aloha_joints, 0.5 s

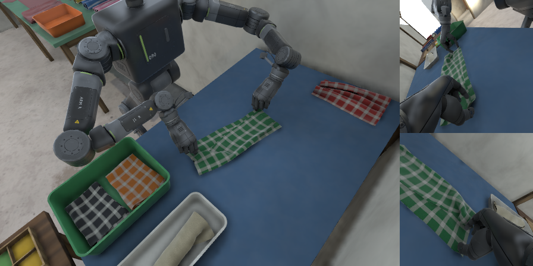R joints 65 52 -90 137 25 -92 96, 365 -174 26, 0 -1 -100, 98 -18 0, 19, tips 15 23 124, 15 71 126, 6 43 74, -10 40 66, -21 39 59. L joints 63 44 -66 86 103 -75 -69, 462 166 32, 0 0 -100, 21 98 0, 11, tips 15 -28 124, 15 -66 125, 6 -43 74, -10 -40 66, -22 -39 60. Torso joints 271. Base. Camera 778 -454 740, -48 39 -79, 74 66 -12
[1.108, 0.764, -1.157, 1.505, 1.798, -1.310, -1.197, 0.12, 0.015, -0.028, 0.124, 0.015, -0.066, 0.125, 0.006, -0.043, 0.074, -0.010, -0.040, 0.066, -0.022, -0.039, 0.060, 1.126, 0.906, -1.569, 2.387, 0.429, -1.600, 1.670, 0.20, 0.015, 0.023, 0.124, 0.015, 0.071, 0.126, 0.006, 0.043, 0.074, -0.010, 0.040, 0.066, -0.021, 0.039, 0.059, 0.271, 0.000, 0.000, 0.000]

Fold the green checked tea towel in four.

[1.087, 0.756, -1.161, 1.492, 1.787, -1.294, -1.213, 0.12, 0.015, -0.028, 0.124, 0.015, -0.065, 0.125, 0.006, -0.043, 0.075, -0.010, -0.040, 0.067, -0.022, -0.039, 0.060, 1.100, 0.904, -1.583, 2.363, 0.392, -1.574, 1.673, 0.19, 0.015, 0.023, 0.124, 0.015, 0.071, 0.125, 0.006, 0.043, 0.074, -0.010, 0.040, 0.066, -0.022, 0.039, 0.059, 0.271, 0.000, 0.000, 0.000]
